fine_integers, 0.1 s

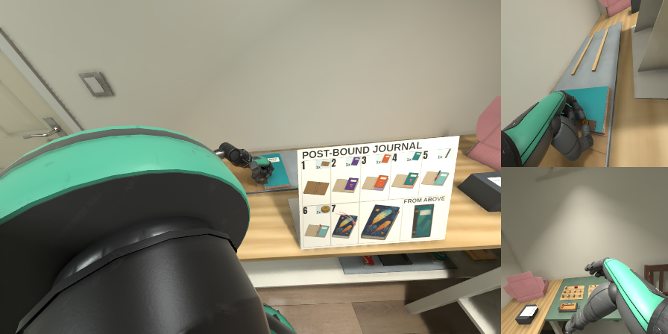R 380 -427 568, 67 43 -60, 67 -71 24, 96, tips 15 -12 123, 21 106 124, 4 106 125, -13 107 122, -28 104 102. L 368 481 28, 8 -13 -99, -99 -12 -6, 2, tips 18 -34 106, 18 -59 108, 7 -43 65, -9 -40 58, -21 -40 53. Base. Head 58 38. Camera 88 73 533, 36 67 -65, 84 -53 -8
37967,-42664,56837,-24504,-11485,-13447,9600,1494,-1203,12306,2111,10564,12424,395,10633,12532,-1255,10668,12163,-2811,10437,10222,36844,48111,2775,23081,-20495,2302,250,1810,-3351,10614,1826,-5854,10777,669,-4349,6544,-945,-4009,5832,-2116,-3981,5303,0,0,0,10111,6633

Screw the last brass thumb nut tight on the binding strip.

37963,-42691,56835,-24507,-11480,-13441,9600,1492,-1200,12307,2112,10562,12425,393,10631,12533,-1256,10666,12164,-2812,10435,10223,36973,48194,2750,18959,-24163,2237,0,1814,-3852,10377,1937,-5179,10445,669,-4349,6335,-951,-4093,5677,-2094,-4037,5240,6,-6,1,10086,6623
